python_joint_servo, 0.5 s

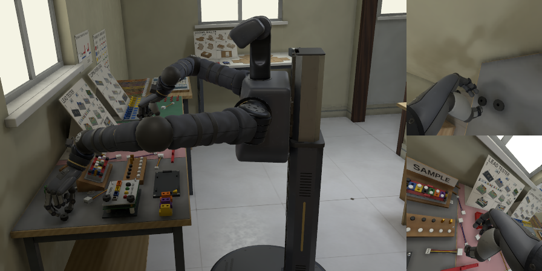R joints 103 30 -87 119 -112 100 -80, 486 -76 163, 0 0 -100, 97 -25 0, 29, tips 15 16 124, 15 78 126, 6 43 74, -10 40 66, -22 39 60. L joints 105 49 -119 86 -117 74 -84, 632 385 43, 0 0 -100, -63 -78 0, 28, tips 15 -25 125, 23 -68 125, 6 -68 125, -10 -40 66, -22 -39 60. Torso joints 534. Base. Camera 9 1351 659, 17 -92 -35, -99 -17 -4
right.servo_j([1.796, 0.526, -1.525, 2.072, -1.958, 1.752, -1.405])
right.gripper.move(0.029)
right.move_thumb(0.015, 0.016, 0.124)
right.move_index(0.015, 0.078, 0.126)
right.move_middle(0.006, 0.043, 0.074)
right.move_ring(-0.010, 0.040, 0.066)
right.move_little(-0.022, 0.039, 0.060)
left.servo_j([1.830, 0.847, -2.074, 1.503, -2.045, 1.288, -1.467])
left.gripper.move(0.028)
left.move_thumb(0.015, -0.025, 0.125)
left.move_index(0.023, -0.068, 0.125)
left.move_middle(0.006, -0.068, 0.125)
left.move_ring(-0.010, -0.040, 0.066)
left.move_little(-0.022, -0.039, 0.060)
torso.move(0.534)
base.move(0.000, 0.000, 0.000)

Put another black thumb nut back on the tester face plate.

right.move_index(0.015, 0.077, 0.125)
right.move_middle(0.006, 0.043, 0.073)
right.move_ring(-0.010, 0.041, 0.065)
right.move_little(-0.021, 0.039, 0.060)
left.servo_j([1.789, 0.830, -2.080, 1.484, -2.064, 1.265, -1.437])
left.gripper.move(0.014)
left.move_thumb(0.015, -0.033, 0.125)
left.move_index(0.023, -0.062, 0.126)
left.move_middle(0.006, -0.061, 0.126)
left.move_little(-0.021, -0.040, 0.060)
